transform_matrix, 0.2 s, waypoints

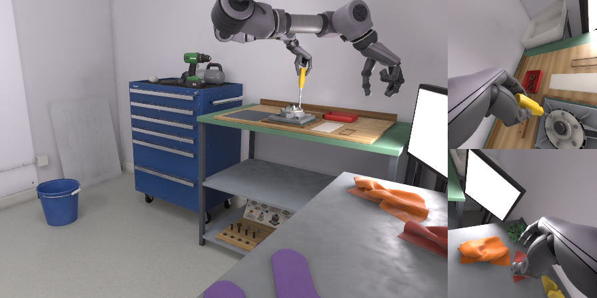R 380 -400 1120, 0 0 -100, 98 -18 0, 41, tips 15 19 124, 23 75 126, 5 75 125, -11 40 66, -27 38 59. L 467 429 1104, -1 5 -100, -100 0 1, 20, tips 14 -28 124, 22 -64 125, 5 -62 125, -12 -43 56, -28 -40 50. Base. Camera -206 -1330 1243, 15 95 -29, 99 -15 1
right matrix: 0.176 0.984 -0.003 0.380 0.984 -0.176 -0.001 -0.400 -0.002 -0.003 -1.000 1.120; gripper: 0.041; thumb: 0.015 0.019 0.124; index: 0.023 0.075 0.126; middle: 0.005 0.075 0.125; ring: -0.011 0.040 0.066; little: -0.027 0.038 0.059
left matrix: 0.003 -1.000 -0.013 0.467 -0.999 -0.003 0.054 0.429 -0.054 0.013 -0.998 1.104; gripper: 0.020; thumb: 0.014 -0.028 0.124; index: 0.022 -0.064 0.125; middle: 0.005 -0.062 0.125; ring: -0.012 -0.043 0.056; little: -0.028 -0.040 0.050
base: 0.000 0.000 0.000

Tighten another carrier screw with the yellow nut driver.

right matrix: 0.177 0.984 -0.003 0.380 0.984 -0.177 0.000 -0.400 0.000 -0.003 -1.000 1.120; gripper: 0.042; thumb: 0.014 0.018 0.125; middle: 0.005 0.076 0.125; little: -0.027 0.037 0.059
left matrix: 0.508 -0.861 -0.037 0.468 -0.859 -0.509 0.051 0.429 -0.063 0.005 -0.998 1.105; gripper: 0.005; thumb: 0.020 -0.065 0.108; index: 0.020 -0.041 0.116; middle: 0.005 -0.046 0.117
